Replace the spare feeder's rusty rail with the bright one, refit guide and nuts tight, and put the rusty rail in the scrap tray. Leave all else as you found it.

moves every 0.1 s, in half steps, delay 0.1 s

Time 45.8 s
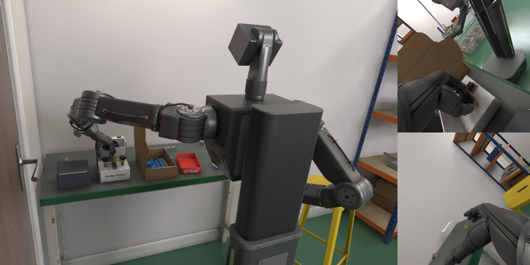C520 R585640558436494576576496564080t513490603i518589604m503590605r489590602l476588586e636615457 L412637534500600500401500484020t513478605i520445606m505445605r492467555l482467550e424566475

L501502497499456503500t502480493i499509497m500506497r500500498l500500498
L502502499499416503500t503474490i498512496m500510496r500500497l501500498e488514408
L502500499501380502500t504473489i498512496m500510496
L504500498501364502500t504474489i498513496r500500498l501499498
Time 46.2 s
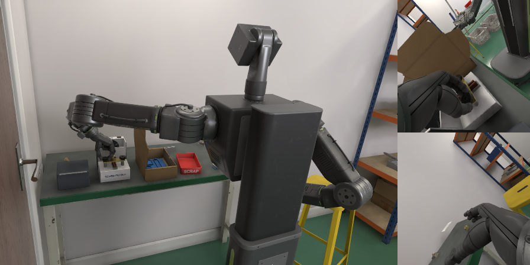C520 R584640558436494576576496564080t513490603i518589604m503590605r489590602l476588586e636615457 L412637534499600499421498439016t512475604i520445605m505446604r492467553l483467548e422567463

L501500497500364500500t505473488i498515495m499512495r500500498
L502500499502368499500t505474489r500500498l500500498
L502500499503374501500t505476490i498514495m499511496r500500498l500500498
L503500501503380501500t505477491r500500498
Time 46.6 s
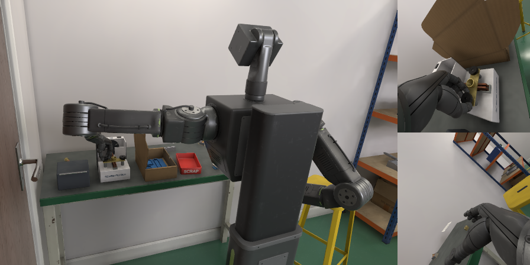C520 R585640558436494576576496564080t513490603i518589604m503590605r489590602l476588586e636615457 L412638533500600497478497403016t512474604i521445605m504446604r492467551l482467546e423568446

L504500503503384501500t504479492i497513496m500510497r500500498l500500498
L504500503504384500500t503480492i497512496r500499498
L504500503504378503500t503481493m501508497l500499498
Re498500501 L501498502504372503500i498511497e492504539
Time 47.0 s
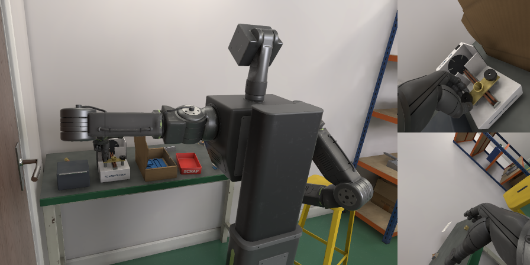C520 R585640558436494576576496564080t513490603i518589604m503590605r489590602l476588586e636615457 L412637533501600498553497415016t513474604i520445605m505446604r492466548l482466543e424569443

L499498503504366503500t503482494r499499499
L502498504504370503500
Re501500502 L502500504502380504500l500499500e492490596
Re501500502 L504502505501388502500t502482494i498510497m499506498r500499499e498458614
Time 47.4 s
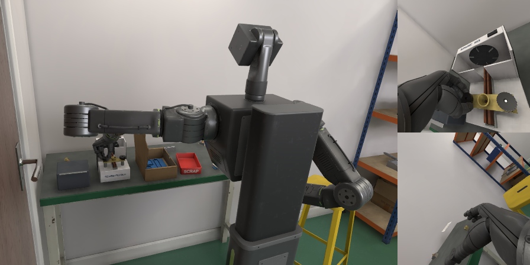C520 R585640558436494576576496564080t513490603i518589604m503590605r489590602l476588586e636615457 L412638534501600500596499474017t512475604i520446605m505446604r491465548l482465543e422569455

L504502505500390500500t503482494e511418636
L501500502499388503500r500499499e526398645
L498496501499414503500t505481494i499512497m500509497e528420613
L498496501500450504500t506479492i498514496m500511496
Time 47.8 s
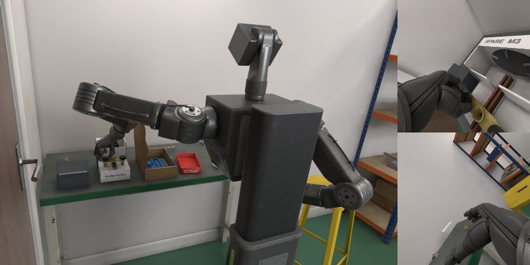C520 R585640558436494576577496564080t513490603i518589604m503590605r489590602l476588586e636615457 L412637534501600500595499531017t511475604i520445605m504446604r492464547l482465543e425555476

L498498501501482502500t505478491
Lt505479492i498511496m500509496
Lt505480493m501508497
Lt504483495i499508497m500506498
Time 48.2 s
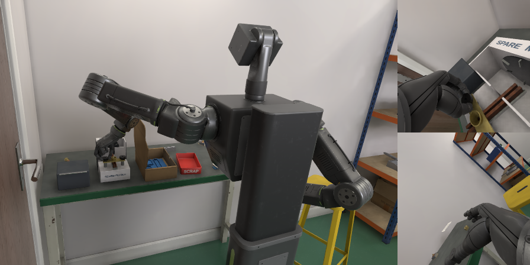C520 R585640558436494576576496564080t513490603i518589604m503590605r489590602l476588586e636615457 L412637534501600500594500535017t512476604i520446605m505447604r492464547l482465543e426553479

L500498500500510500500t502493498i499503499m500502499
L502496499500522500500t499500500i500499500m499500500
L502490499502556499500t500501500i500499500m500499500
L502486499502590499500t500501500i500498500m500498500e480526401
L504480498502618499500t500501500i500498500m500497500e478556358
